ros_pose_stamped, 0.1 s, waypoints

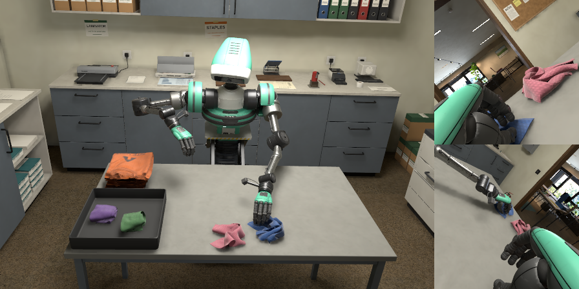R 467 -226 173, 16 15 -98, 72 66 21, 31, tips 15 24 124, 21 70 125, 4 70 125, -13 71 122, -28 72 110. L 809 83 21, 57 -16 -81, -78 20 -59, 8, tips 15 -36 124, 21 -59 125, 4 -59 125, -12 -59 122, -28 -61 109. Base. Camera 2095 -156 1012, -90 4 -44, 3 100 3
right_pose: {position: {x: 0.4671, y: -0.2261, z: 0.1730}, orientation: {x: 0.400, y: 0.910, z: 0.099, w: 0.043}}
right_gripper: {position: 0.0308}
right_thumb: {thumb_x: 0.0147, thumb_y: 0.0242, thumb_z: 0.1241}
right_index: {index_x: 0.0210, index_y: 0.0700, index_z: 0.1253}
right_middle: {middle_x: 0.0039, middle_y: 0.0701, middle_z: 0.1254}
right_ring: {ring_x: -0.0127, ring_y: 0.0706, ring_z: 0.1216}
right_little: {little_x: -0.0275, little_y: 0.0717, little_z: 0.1096}
left_pose: {position: {x: 0.8090, y: 0.0827, z: 0.0205}, orientation: {x: -0.582, y: 0.751, z: -0.249, w: 0.188}}
left_gripper: {position: 0.0079}
left_thumb: {thumb_x: 0.0146, thumb_y: -0.0359, thumb_z: 0.1239}
left_index: {index_x: 0.0210, index_y: -0.0586, index_z: 0.1252}
left_middle: {middle_x: 0.0042, middle_y: -0.0591, middle_z: 0.1252}
left_ring: {ring_x: -0.0125, ring_y: -0.0594, ring_z: 0.1218}
left_little: {little_x: -0.0277, little_y: -0.0614, little_z: 0.1093}
base: {forward: 0.0000, left: 0.0000, turn_left: 0.000}

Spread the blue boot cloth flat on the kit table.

right_pose: {position: {x: 0.4672, y: -0.2270, z: 0.1736}, orientation: {x: 0.399, y: 0.910, z: 0.100, w: 0.047}}
right_thumb: {thumb_x: 0.0149, thumb_y: 0.0239, thumb_z: 0.1241}
right_index: {index_x: 0.0209, index_y: 0.0682, index_z: 0.1252}
right_middle: {middle_x: 0.0039, middle_y: 0.0701, middle_z: 0.1253}
right_ring: {ring_x: -0.0127, ring_y: 0.0707, ring_z: 0.1215}
right_little: {little_x: -0.0274, little_y: 0.0711, little_z: 0.1096}
left_pose: {position: {x: 0.8092, y: 0.0831, z: 0.0180}, orientation: {x: -0.582, y: 0.751, z: -0.248, w: 0.188}}
left_gripper: {position: 0.0083}
left_thumb: {thumb_x: 0.0145, thumb_y: -0.0349, thumb_z: 0.1241}
left_index: {index_x: 0.0210, index_y: -0.0578, index_z: 0.1254}
left_ring: {ring_x: -0.0125, ring_y: -0.0593, ring_z: 0.1218}
left_little: {little_x: -0.0276, little_y: -0.0619, little_z: 0.1094}
base: {forward: -0.0005, left: 0.0001, turn_left: -0.001}
